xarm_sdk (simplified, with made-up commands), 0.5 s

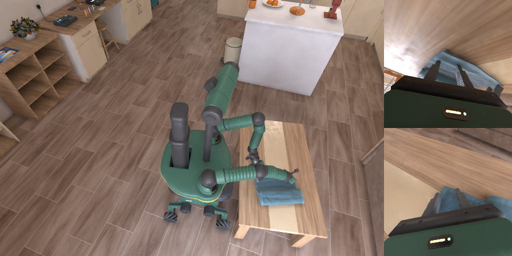R 711 102 464, 47 43 -77, 67 -74 0, 45. L 466 51 465, 37 -53 -76, 80 60 -2, 46. Base. Camera 49 -871 2103, -9 64 -76, 99 14 0
right.set_servo_cartesian([710.6, 101.7, 463.8, -179.9, -39.7, 41.9])
right.set_gripper_position(352)
left.set_servo_cartesian([466.2, 50.6, 464.5, -178.2, 40.1, 127.8])
left.set_gripper_position(352)
base.move(0.0, 0.0, 0.0)

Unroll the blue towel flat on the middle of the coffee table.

right.set_servo_cartesian([710.5, 101.9, 459.9, -180.0, -39.8, 41.9])
left.set_servo_cartesian([466.1, 50.4, 461.9, -178.2, 40.1, 127.8])
